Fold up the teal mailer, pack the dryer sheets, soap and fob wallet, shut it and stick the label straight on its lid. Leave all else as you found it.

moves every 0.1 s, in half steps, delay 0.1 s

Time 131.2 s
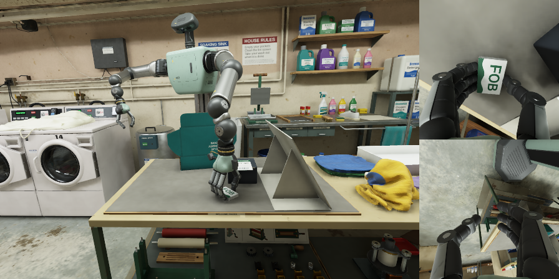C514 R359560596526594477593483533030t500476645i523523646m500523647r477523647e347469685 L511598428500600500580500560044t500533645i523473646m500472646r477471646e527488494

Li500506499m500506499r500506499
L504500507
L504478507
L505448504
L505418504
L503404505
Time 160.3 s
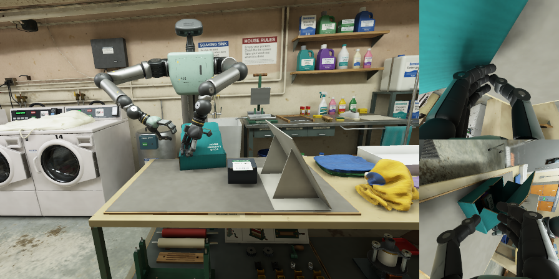C514 R444562529586551496549415481030t500475645i523522646m500523647r477523647e336488583 L469580490463593498541515410000t500509645i523503643m500494647r477498646e538485548

R523466483578484460500
R517478491550490473500
R506490498519496489500 Lt500498499
R502496504
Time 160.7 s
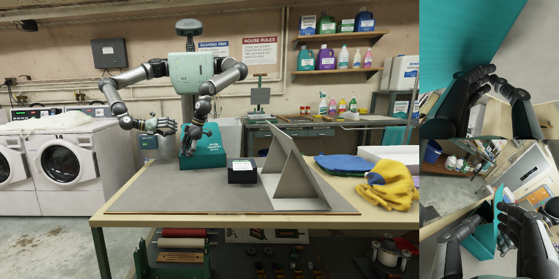C514 R448555526595521525532425441030t500475645i523522646m500523647r477523647e348496572 L469580490463593498541515410000t500509645i523502644m500494647r477498646e538484548

L502504508
R502498502
hold
R504498500
R506498502 Lt500497499
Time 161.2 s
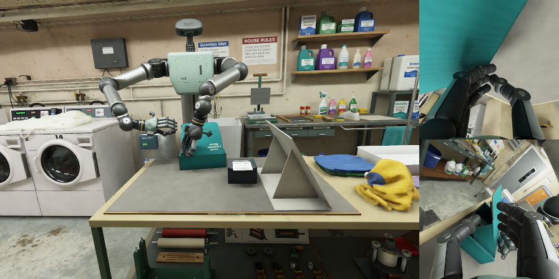C514 R448555526595519526531426441030t500475645i523522646m500523647r477523647e348496572 L469580490463593498541515410000t500509645i523503643m500494647r477498646e538485548

hold
hold
hold
R524498509494500500500 Lt500498499
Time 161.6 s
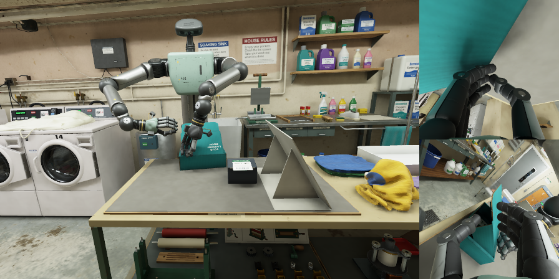C514 R448555526595519526531426441030t500475645i523522646m500523647r477523647e348496571 L469580490463593498541515410000t500508645i523503643m500494647r477498646e538485548

R547498515490500501500
R555498513492500502500
R550498509t500501501i500499501m500498500r500498500
R532500506t500504501i500496501m500494500r500495500
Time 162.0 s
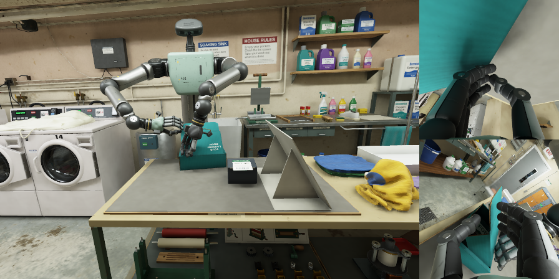C514 R457555528595521525532423444030t500475645i523522646m500523647r477523647e349498571 L469580490463593498541515410000t500509645i523503643m500494647r477498646e538485548

Rt500505500i500496500r500495500
Rt500506500i500494500m500494500r500495500
Rt500506500i500494500m500494500r500495500
Rt500506500i500495500m500494500r500495500
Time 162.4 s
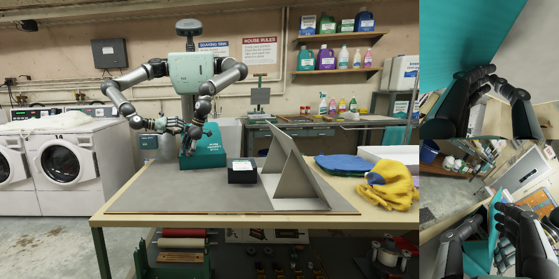C514 R459555528595521525532423444019t500480645i523518647m500516647r477518647e351499570 L469580490463593498541515410000t500509645i523503643m500494647r477498646e538485548

Rt500506500i500494500m500494500r500495500
Rt500506500i500494500m500494500r500495500
Rt500506500i500494500m500494500r500495500
R502498502t500506500i500494500m500494500r500495500
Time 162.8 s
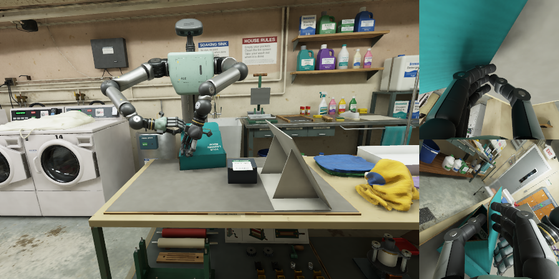C514 R459555528595521525532423444006t500486645i523511647m500510647r477512647e351499570 L469580490463593498541515410000t500509645i523503644m500494647r477498646e538485548

Rt500506500i500494500m500500499r500495500
Rt500501500i500499499r500494500
Rt500509496i500494497m500493497r500496498
Rt500517491i500490495m500488496r500493496
R502500504494500500500t500523486i500486493m500485494r500490494
